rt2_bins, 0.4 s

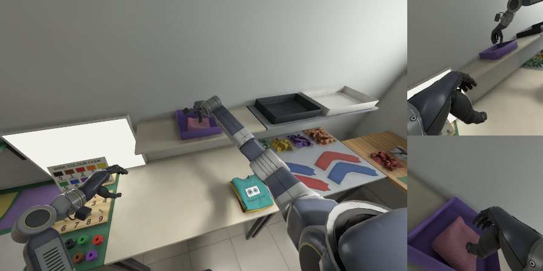R 772 -168 1232, 31 1 -95, 95 3 31, 44, tips 14 17 124, 21 77 125, 4 76 125, -12 77 122, -28 79 109. L 490 210 1177, 29 -42 -86, -86 28 -42, 67, tips 15 -6 125, 21 -88 126, 4 -88 125, -13 -88 122, -27 -89 109. Base. Head -15 42. Camera 115 -22 1703, 71 -19 -67, -26 -97 0

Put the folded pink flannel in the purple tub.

0 124 127 152 128 128 128 120 128 126 128 128 130 128 128 130 128 128 130 128 128 130 128 128 128 128 128 128 128 76 128 128 128 128 128 128 128 128 128 128 128 128 128 128 128 128 128 128 128 128
